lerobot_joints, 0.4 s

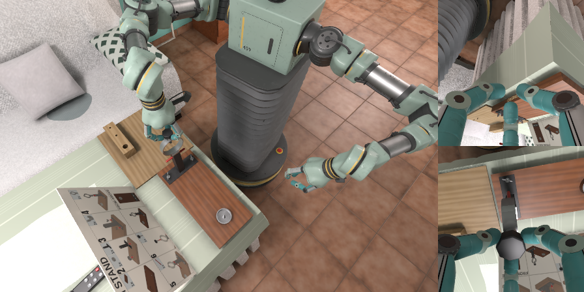R joints 108 8 -97 65 -110 115 158, 570 -22 1058, -1 1 -100, 76 65 -1, 27, tips 0 -22 144, 19 11 144, -18 11 144. L joints 57 85 -62 115 -96 80 62, 386 360 912, 12 -46 -88, 54 78 -33, 16, tips 0 16 147, 14 -8 146, -14 -8 146. Torso joints 338. Base. Camera 776 347 1656, -39 -31 -87, -61 79 -1
{"right_j1.pos": 107.6, "right_j2.pos": 8.3, "right_j3.pos": -96.7, "right_j4.pos": 64.8, "right_j5.pos": -109.6, "right_j6.pos": 114.7, "right_j7.pos": 157.6, "right_grip.pos": 19, "right_thumb_x.pos": 0.0, "right_thumb_y.pos": -21.8, "right_thumb_z.pos": 144.3, "right_index_x.pos": 19.0, "right_index_y.pos": 10.6, "right_index_z.pos": 144.4, "right_middle_x.pos": -17.8, "right_middle_y.pos": 10.6, "right_middle_z.pos": 144.1, "left_j1.pos": 57.2, "left_j2.pos": 84.7, "left_j3.pos": -62.2, "left_j4.pos": 115.4, "left_j5.pos": -96.4, "left_j6.pos": 79.7, "left_j7.pos": 61.5, "left_grip.pos": 11, "left_thumb_x.pos": 0.0, "left_thumb_y.pos": 16.0, "left_thumb_z.pos": 146.7, "left_index_x.pos": 14.1, "left_index_y.pos": -8.4, "left_index_z.pos": 146.4, "left_middle_x.pos": -13.8, "left_middle_y.pos": -8.4, "left_middle_z.pos": 146.2, "t1.pos": 337.7, "forward.pos": 0.0, "left.pos": 0.0, "turn_left.pos": 0.0}

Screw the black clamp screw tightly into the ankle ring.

{"right_j1.pos": 107.9, "right_j2.pos": 8.4, "right_j3.pos": -97.2, "right_j4.pos": 65.0, "right_j5.pos": -108.8, "right_j6.pos": 114.1, "right_j7.pos": 150.0, "right_grip.pos": 19, "right_thumb_x.pos": 0.0, "right_thumb_y.pos": -23.1, "right_thumb_z.pos": 144.5, "right_index_x.pos": 20.2, "right_index_y.pos": 11.2, "right_index_z.pos": 144.6, "right_middle_x.pos": -19.1, "right_middle_y.pos": 11.2, "right_middle_z.pos": 144.2, "left_j1.pos": 57.2, "left_j2.pos": 84.7, "left_j3.pos": -62.2, "left_j4.pos": 115.4, "left_j5.pos": -96.4, "left_j6.pos": 79.6, "left_j7.pos": 61.5, "left_grip.pos": 11, "left_thumb_x.pos": 0.0, "left_thumb_y.pos": 15.9, "left_thumb_z.pos": 146.8, "left_index_x.pos": 14.2, "left_index_y.pos": -8.4, "left_index_z.pos": 146.3, "left_middle_x.pos": -13.8, "left_middle_y.pos": -8.5, "left_middle_z.pos": 146.2, "t1.pos": 337.6, "forward.pos": -0.1, "left.pos": 0.0, "turn_left.pos": 0.0}
